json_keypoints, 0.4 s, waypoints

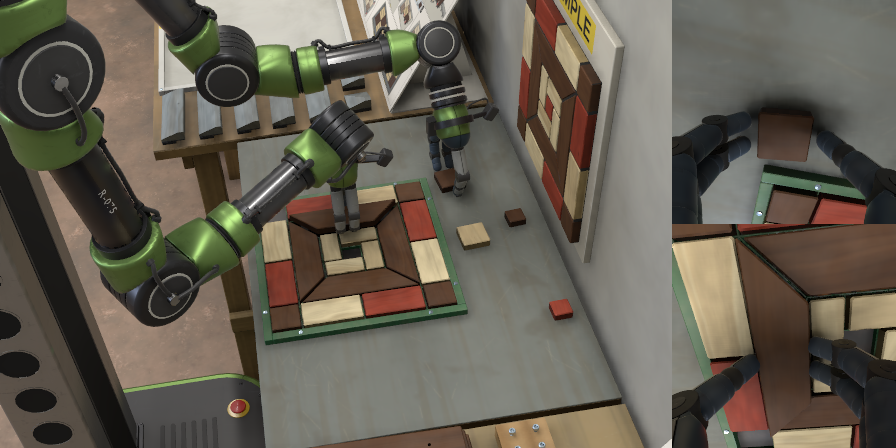R 412 72 35, 0 0 -100, 0 -100 0, 40, tips 0 -29 145, 12 28 146, -12 28 146. L 609 145 19, 0 0 -100, 13 -99 0, 55, tips 0 37 145, 12 -36 147, -12 -36 146. Base. Camera 323 -1066 1107, 5 72 -69, 99 -14 -8
{"right": {"points": [411.9, 71.9, 154.6, 411.8, 101.8, 34.5, 411.8, 41.9, 34.6], "thumb": [0.0, -29.0, 144.6], "index": [11.5, 28.1, 146.2], "middle": [-11.5, 27.9, 146.5]}, "left": {"points": [609.5, 144.5, 138.8, 614.2, 107.3, 18.8, 604.7, 182.0, 18.9], "thumb": [0.0, 36.8, 145.5], "index": [11.5, -35.5, 146.6], "middle": [-11.5, -35.7, 146.5]}, "base": [0.0, 0.0, 0.000]}

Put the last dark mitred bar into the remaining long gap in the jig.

{"right": {"points": [413.0, 72.2, 154.4, 412.0, 102.5, 34.3, 412.1, 41.6, 34.4], "thumb": [0.0, -30.6, 144.6], "index": [11.5, 29.6, 146.2], "middle": [-11.5, 29.4, 146.4]}, "left": {"points": [609.1, 143.8, 138.8, 613.5, 111.8, 18.8, 605.5, 176.4, 18.9], "thumb": [0.0, 31.8, 145.5], "index": [11.5, -30.5, 146.5], "middle": [-11.5, -30.7, 146.5]}, "base": [0.0, 0.1, 0.000]}
